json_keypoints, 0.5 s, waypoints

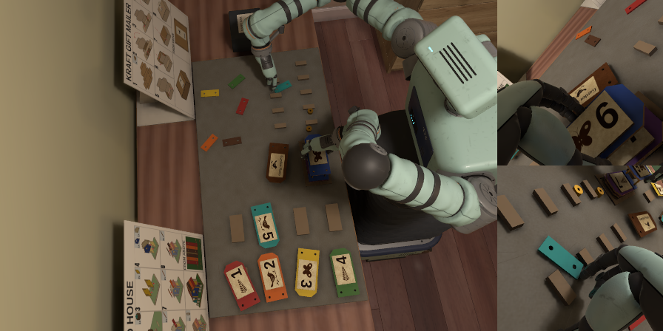R 469 -334 30, 3 -16 -99, -18 97 -17, 48, tips 13 -2 104, 13 80 104, 5 37 62. L 363 -30 80, 2 0 -100, -100 0 -2, 56, tips 13 -6 104, 18 -74 105, 3 -74 105. Base. Camera 561 431 1248, 1 -36 -93, -99 11 -5
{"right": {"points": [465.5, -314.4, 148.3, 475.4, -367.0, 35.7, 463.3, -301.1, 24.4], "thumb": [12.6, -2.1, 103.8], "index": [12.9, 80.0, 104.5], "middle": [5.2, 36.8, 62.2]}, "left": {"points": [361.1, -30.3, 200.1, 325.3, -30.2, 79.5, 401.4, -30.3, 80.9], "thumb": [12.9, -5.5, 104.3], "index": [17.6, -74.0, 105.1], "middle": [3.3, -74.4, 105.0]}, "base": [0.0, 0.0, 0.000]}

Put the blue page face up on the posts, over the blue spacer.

{"right": {"points": [451.6, -317.3, 151.9, 461.3, -370.0, 39.2, 449.1, -303.9, 27.9], "thumb": [12.7, -2.3, 103.7], "index": [13.0, 80.1, 104.4], "middle": [5.3, 37.0, 62.0]}, "left": {"points": [361.2, -30.2, 200.2, 332.7, -30.2, 79.7, 394.2, -30.2, 80.8], "thumb": [13.1, -14.0, 104.2], "index": [17.5, -68.4, 105.2], "middle": [3.3, -71.0, 104.8]}, "base": [0.1, 0.1, 0.000]}
